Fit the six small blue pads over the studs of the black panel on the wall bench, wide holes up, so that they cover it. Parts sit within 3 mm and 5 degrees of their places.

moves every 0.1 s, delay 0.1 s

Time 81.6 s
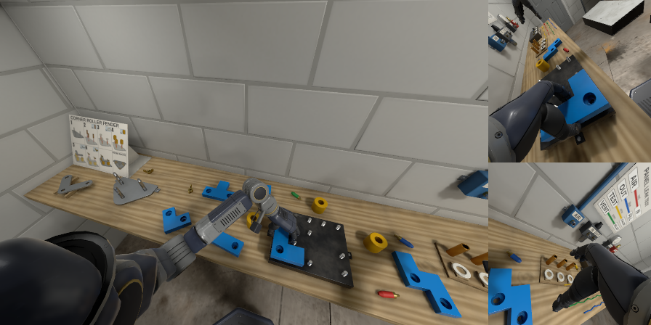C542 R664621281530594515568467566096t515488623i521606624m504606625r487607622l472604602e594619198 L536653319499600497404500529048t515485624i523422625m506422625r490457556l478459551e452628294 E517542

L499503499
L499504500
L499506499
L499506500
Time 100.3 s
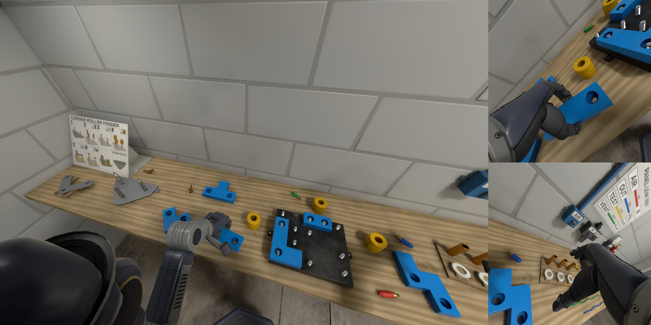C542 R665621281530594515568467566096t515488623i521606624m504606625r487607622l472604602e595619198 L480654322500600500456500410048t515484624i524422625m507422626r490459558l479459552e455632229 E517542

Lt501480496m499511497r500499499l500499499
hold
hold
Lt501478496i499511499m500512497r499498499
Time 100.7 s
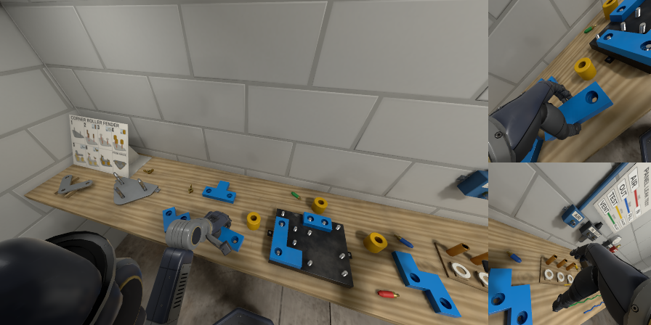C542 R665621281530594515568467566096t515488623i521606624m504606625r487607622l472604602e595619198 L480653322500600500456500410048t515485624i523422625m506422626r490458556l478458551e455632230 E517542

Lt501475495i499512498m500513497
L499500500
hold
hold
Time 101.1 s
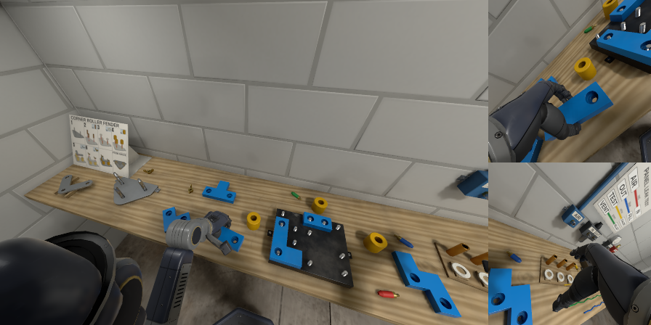C542 R665621281530594515568467566096t515488623i521606624m504606625r487607622l472604602e595619198 L480654322500600500456500410048t515485624i523422625m506422626r490457556l478458551e455632230 E517542

hold
L507486499500505500500
L517474498500511500500
L528473498500514500500
L537479498500515500500
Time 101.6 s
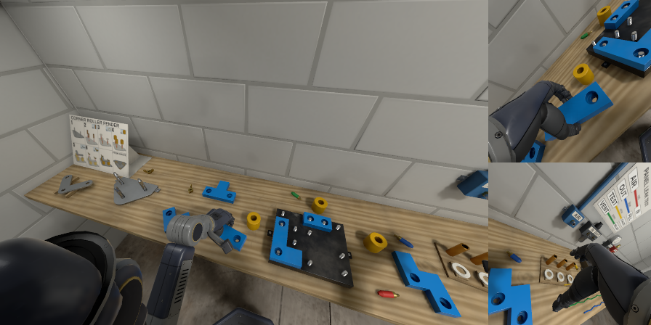C542 R665621281530594515568467566096t515488623i521606624m504606625r487607622l472604602e595619199 L484648322500600500449500414048t515485624i523422625m506422626r490457556l478458551e454634236 E517542

L543486498500516500500
L547491498500517500500
L549494498500517499500
L550497497500517499500
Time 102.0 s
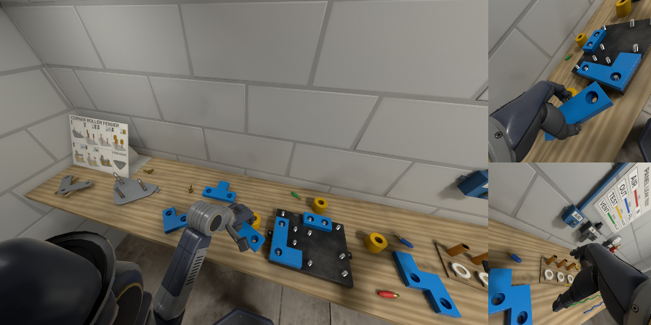C542 R665621281530594515568467566096t515488623i521606624m504606625r487607622l472604602e595619198 L503642321499600500429500429048t515485624i523422625m506422626r490457556l478458551e452637252 E517542

L550499497500517499500t501476495i500511498m500512497
L549499498500517499500
L549499498500517499500
L550499498500517499500
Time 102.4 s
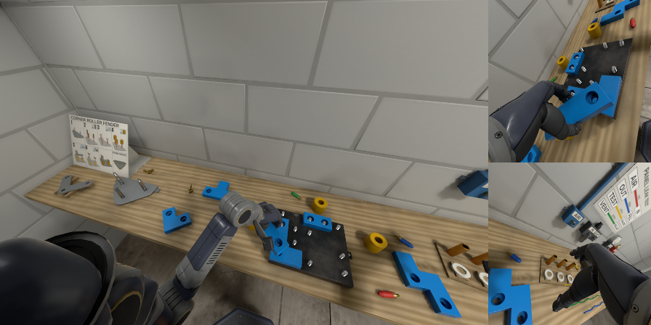C542 R664621281530594515568467566096t515488623i521606624m504606625r487607622l472604602e594619198 L525641321499600500414499450048t515485624i524422625m507422626r490457556l478458551e455636270 E517542

L550499498500517499500
L550498498501517499500
L549498498501517499500e523482534
L549499498500517498500
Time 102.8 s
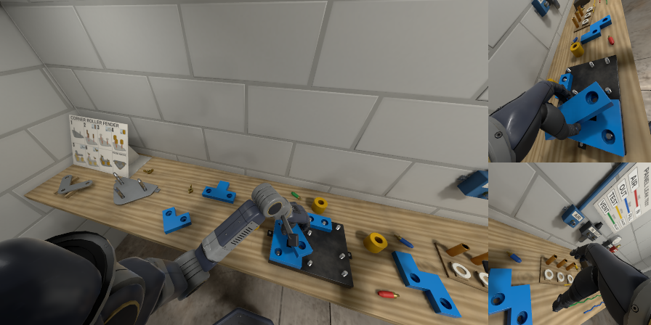C542 R664621281530594515568467566096t515488623i521606624m504606625r487607622l472604602e594619198 L548641320499600500403499474048t515485624i524422625m507422626r490457556l478458551e464631286 E517542

L550499499500516498500
L550499499500516499500
L548500498500516499500t503476495m499512497
L546502498500516498500
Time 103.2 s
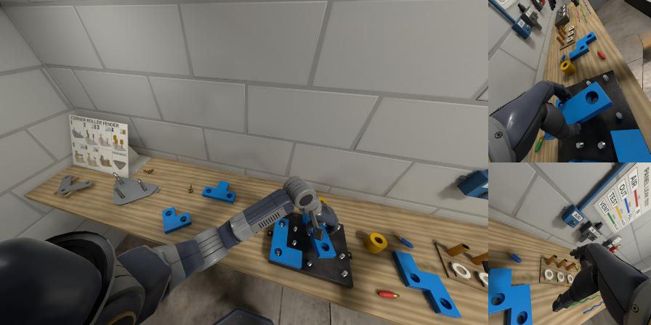C542 R664621281530594515568467566096t515488623i521606624m504606625r487607622l472604602e594619198 L570642319499600500400499499048t515485624i524422625m507422626r490457556l478458551e477621298 E517542

L541505499500515498500
L535508499500512498500
L527512499500510498500
L518516500501508499500
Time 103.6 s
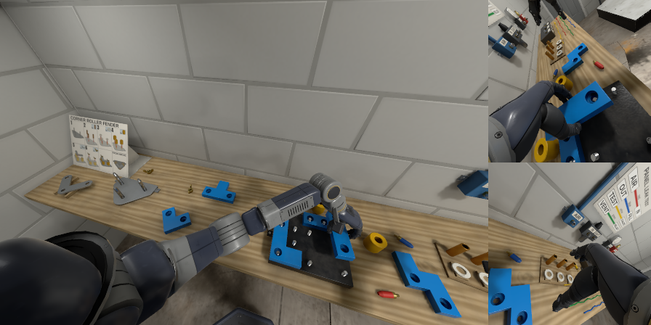C542 R664621281530594515568467566096t515488623i521606624m504606625r487607622l472604602e594619198 L589644318499600500402499521048t516485624i524422625m506422626r490457556l478458551e492609302 E517542

L508515500501504499500
L501510500
L498504500500500499500
hold
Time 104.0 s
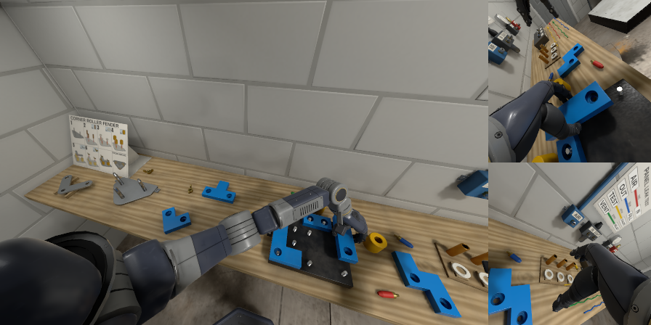C542 R664621281530594515568468566096t515488623i521606624m504606625r487607622l472604602e594619198 L594651318500600501404500529048t516485624i524422625m506422626r490457556l478458551e498605301 E517542

hold
L499499499
L499500499
L498501499501500499500
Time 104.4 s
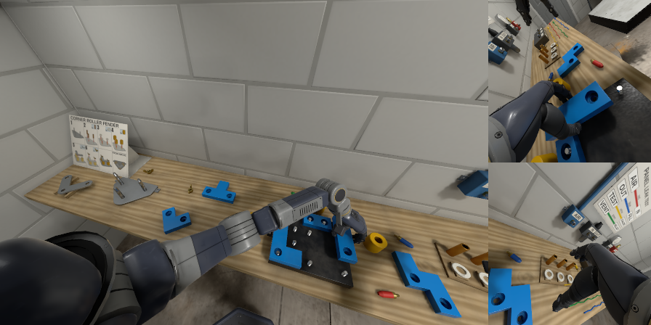C542 R664621281530594515568467566096t515488623i521606624m504606625r487607622l472604602e594619198 L594651318500600500404500529048t516485624i524422625m506422626r490457556l478458551e498605301 E517542

L498503499501501498500
L498503500501501498500
L499502500
L499502499
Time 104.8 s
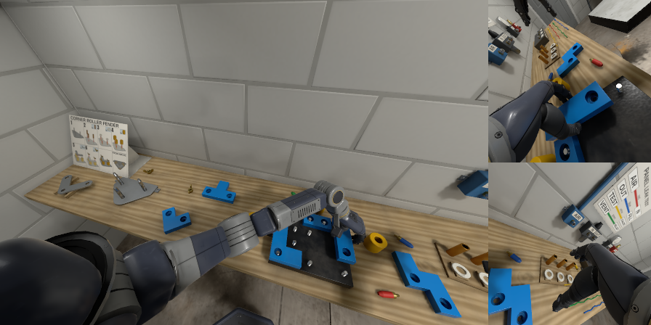C542 R664621281530594515568467566096t515488623i521606624m504606625r487607622l472604602e594619198 L594653318503600502405502530048t516485624i524422625m506422626r490457556l478458551e497607300 E517542

L499503498
L498504499t500476495
L498505499
L499506499
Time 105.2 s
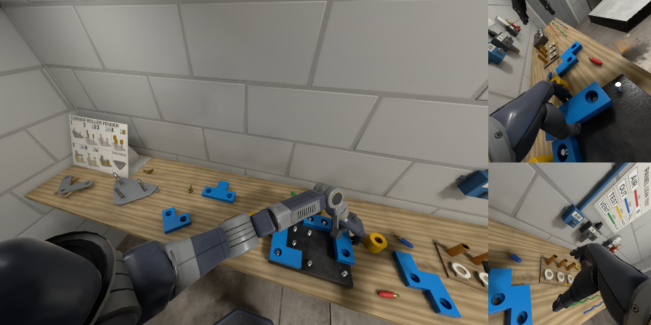C542 R664621281530594515568467566096t515488623i521606624m504606625r487607622l472604602e594619198 L594655318502600502405502530048t516484624i524422625m506422626r490457556l478458551e497607300 E517542

L499506499
L499506499
L499506500
L499503499
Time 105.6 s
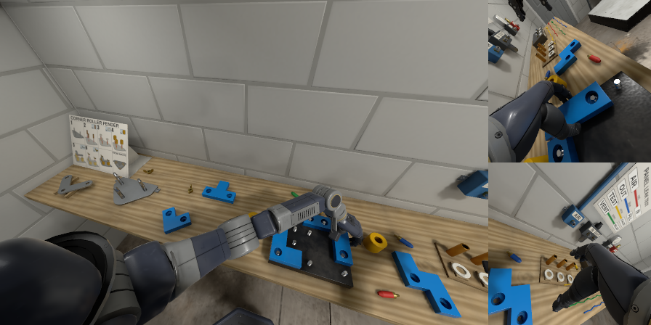C542 R664621281530594515568467566096t515488623i521606624m504606625r487607622l472604602e594619198 L594658318502600502405502530048t515484624i524422625m506422626r490457556l478458551e497607299 E517542

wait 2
L498500499t501482497i499508499m500509498
Lt500494500i500503500m500503500
Lt500501500i500499500m500499500
Lt500502500i500498500m500498500
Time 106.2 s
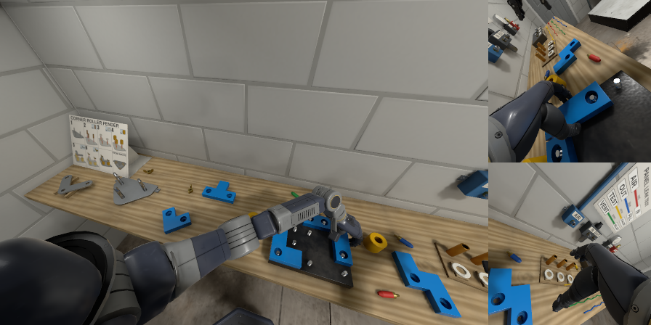C542 R664621281530594515568467566096t515488623i521606624m504606625r487607622l472604602e594619198 L594659318502600502405502530048t515485625i524422625m506422626r490457556l478458551e497608299 E517542

Lt500503500i500497500m500497500
Lt500504500i500496500m500496500
Lt500506500i500494500m500494500r500502504l501502503
Li500496500r500501503l500501503
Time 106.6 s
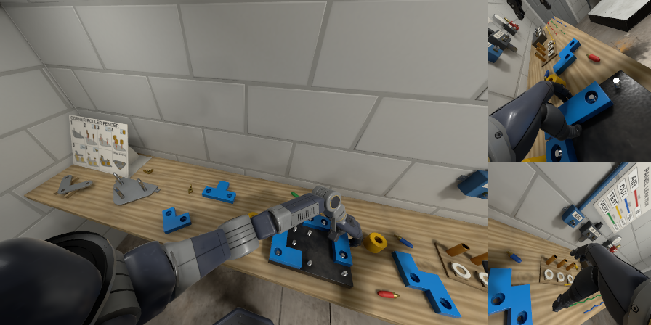C542 R664621281530594515568467566096t515488623i521606624m504606625r487607622l472604602e594619198 L594659318502600502405502530059t515490625i524416625m507416626r490457556l478458551e497608299 E517542

Lt500502500r500502507l501502505
Lr500500504l500501503
L499498500
L499491500r500500502l500500502
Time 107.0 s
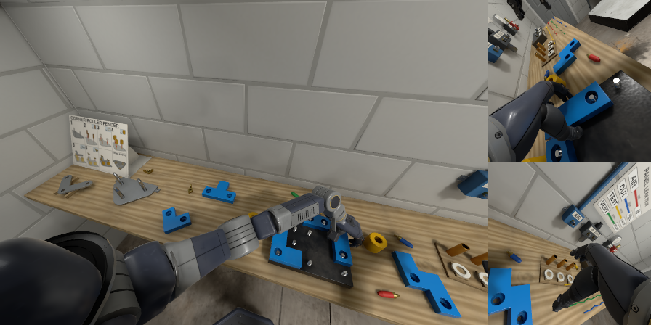C542 R664621281530594515568467566096t515488623i521606624m504606625r487607622l472604602e594619198 L594659318503600502405502530063t515492625i524414625m507414626r490459562l478460556e497608299 E517542

L498481499500499500500t500502500i500497500m500498500r500500502
L495469500501495499500r500500502
L490460501502491497500r500500502l501500502
L483457503503489496500
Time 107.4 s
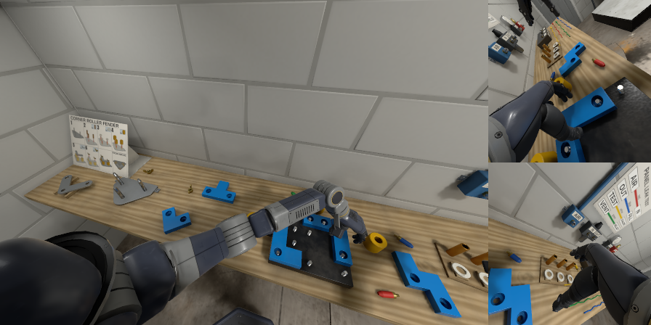C542 R664621281530594515568468566096t515488623i521606624m504606625r487607622l472604602e594619198 L593649318504600503403503525067t515494625i524412625m507412626r490459564l478460558e495608300 E517542

L475458505504487495500r500501501
L466464508505486494500r500501501
L459472510506486493500e466522497
L453481511507485493500e463524491
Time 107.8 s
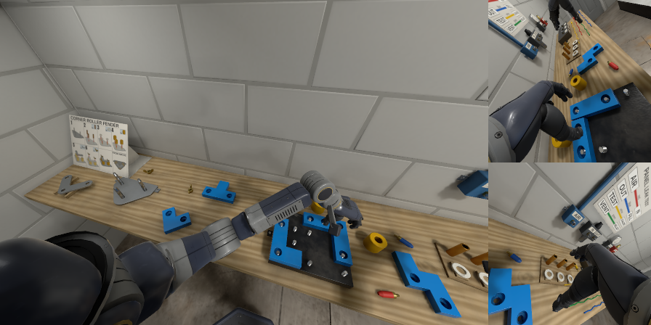C542 R664621281530594515568468566096t515488623i521606624m504606625r487607622l472604602e594619198 L581632322511599511401511505067t515494625i524412625m507412626r490460566l479460559e484615301 E517542

L450488513506485493500
L448493513505486493500
L448496514504486494500
L448497515503486495500
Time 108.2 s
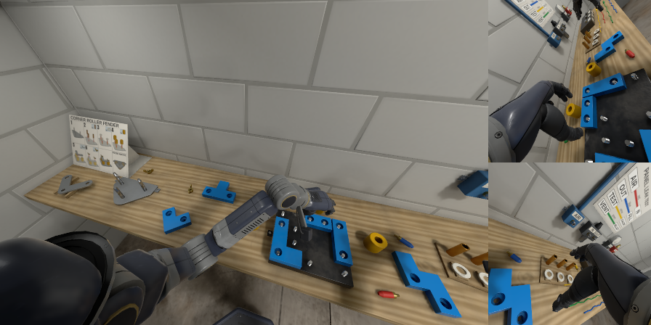C542 R664621281530594515568468566096t515488623i521606624m504606625r487607622l472604602e594619198 L560627328519596523404523484067t515494625i524412625m507412626r490460566l479460559e468627294 E517542

L447498515501486495500
L447498516499485495500
L448498516498485496500
L448498516497486497500
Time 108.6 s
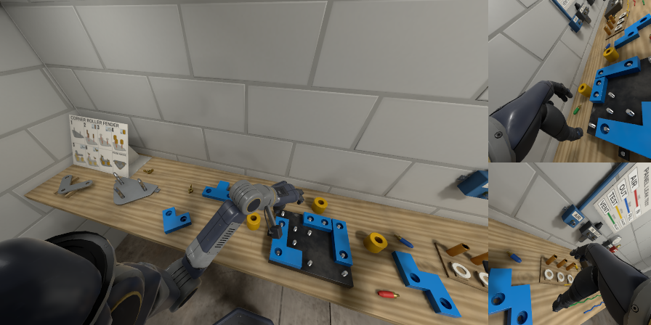C542 R664621281530594515568467566096t515488623i521606624m504606625r487607622l472604602e594619198 L538626336521594528412530463067t515494625i524412625m507412626r490460566l479460559e457634279 E517542

L447498516497486496500
L447498515497485496500
L448497515497485497500
L448497516497485497500
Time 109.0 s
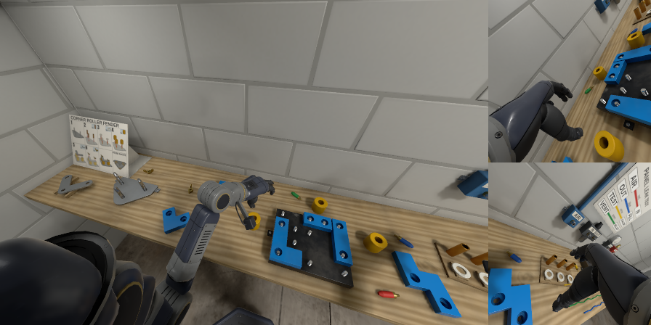C542 R664621281530594515568467566096t515488623i521606624m504606625r487607622l472604602e595619198 L515625343520594528424533444067t515494625i524412625m507412626r490460566l479460559e453637268 E517542

L448498516497485496500
L448497515497485497500
L448497515497485498500
L448497516497485499500
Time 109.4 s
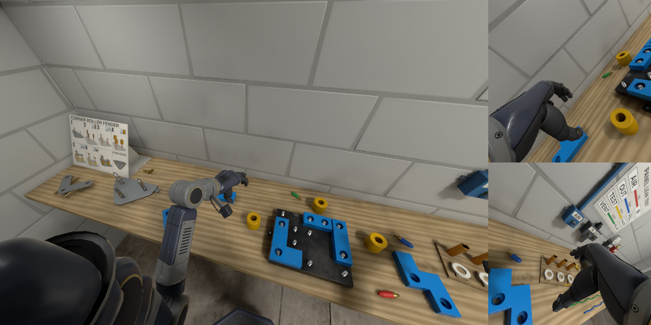C542 R665621281530594515568467566096t515488623i521606624m504606625r487607622l472604602e595619198 L493624350519594528441534427067t515494625i524412625m507412626r490460566l479460559e453637264 E517542

L448497515497485500500
L449497515498485502500
L449497515500485503500
L450497515501485503500
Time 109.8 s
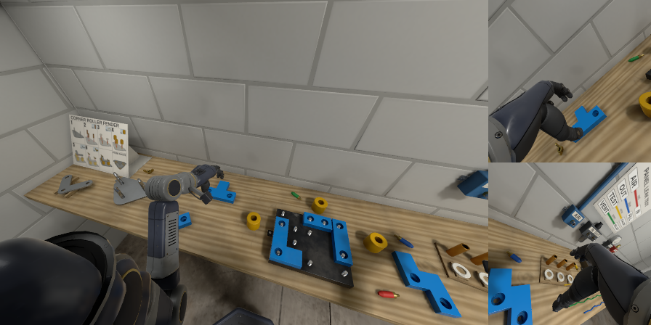C542 R665621281530594515568467566096t515488623i521606624m504606625r487607622l472604602e595619198 L467622358511595529462531413067t515494625i524412625m507412626r490460566l479460559e452636268 E517542

L451497514501485503500
L454498513502486504500
L458498512503487504500
L463498511502488503500
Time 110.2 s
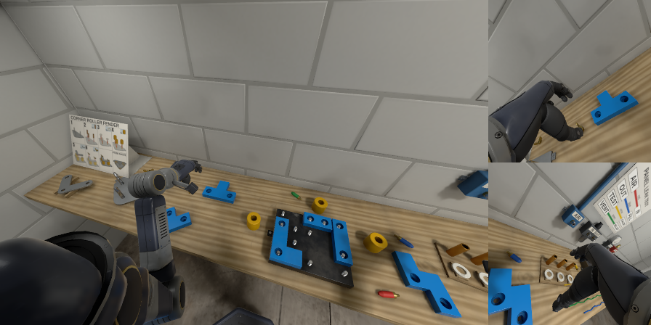C542 R665621281530594515568467566096t515488623i521606624m504606625r487607622l472604602e595619198 L449622364501595532477531408067t515494625i524412625m507412626r490460566l479460559e450636271 E517542

L467498509502490502500
L480499505502494501500
hold
hold
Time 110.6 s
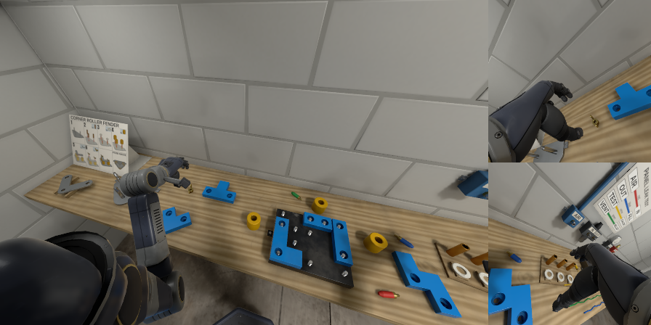C542 R665621281530594515568467566096t515488623i521606624m504606625r487607622l472604602e595619198 L438621367495594534488533406067t515494625i524412625m507412626r490460566l479460559e449635273 E517542

hold
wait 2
L500499499
hold
hold
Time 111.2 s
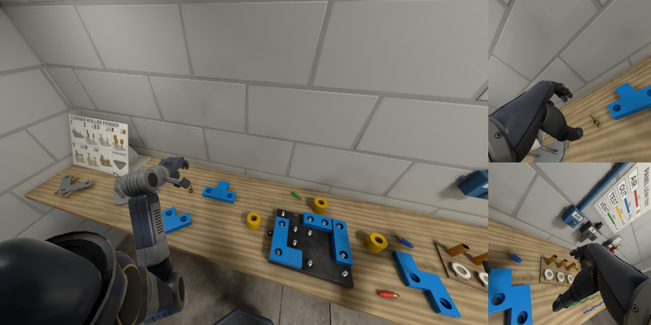C542 R665621281530594515568467566096t515488623i521606624m504606625r487607622l472604602e595619198 L438621367494594534488533406067t515494625i524412625m507412626r490460566l479460559e449635273 E517542

hold
B500504500
B499515500
B499530500
B498544500
